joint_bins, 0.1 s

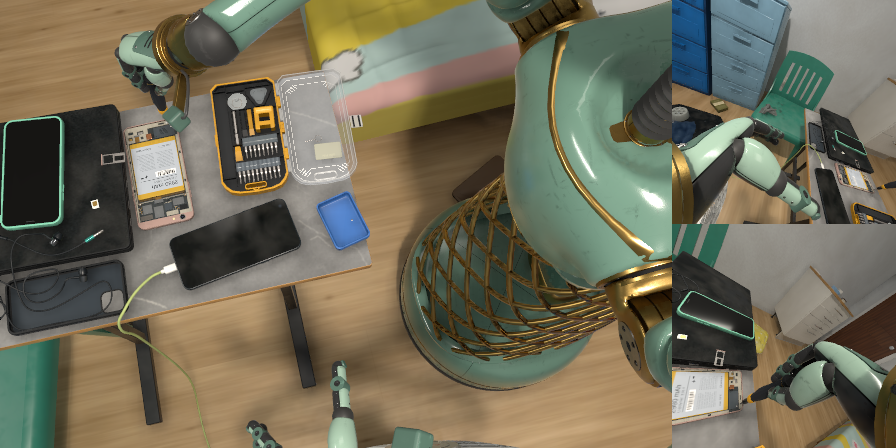R joints 138 3 3 83 -59 -35 87, 526 -250 120, 9 -4 -100, 73 -68 9, 5, tips 13 30 104, 20 47 105, 5 48 106. L joints 170 21 -14 120 -109 30 150, 425 166 212, 19 -87 -45, -88 -35 32, 81, tips 13 10 103, 18 -89 104, 3 -89 105. Torso joints 418. Camera 398 200 853, -7 -29 -95, -97 22 0

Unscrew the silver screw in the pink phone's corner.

111 119 126 94 147 90 140 0 128 128 128 128 128 128 128 128 128 128 128 128 128 128 128 128 255 128 128 128 128 128 128 128 128 128 128
